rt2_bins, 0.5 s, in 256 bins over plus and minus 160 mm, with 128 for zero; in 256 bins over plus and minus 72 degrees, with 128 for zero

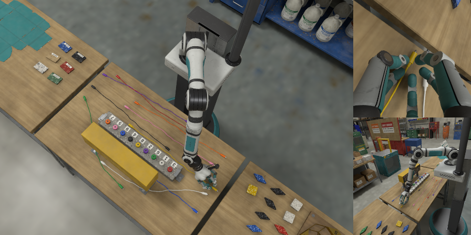R 450 474 45, 0 69 -72, 95 -22 -21, 28, tips 0 -22 147, 21 -7 146, 13 18 146, -13 18 146, -21 -7 146. Base. Camera 1022 525 1965, -37 -22 -90, -61 79 6

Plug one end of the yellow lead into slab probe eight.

0 129 141 116 128 128 128 209 128 128 128 128 128 128 128 128 128 128 128 128 128 128 128 128 128 128
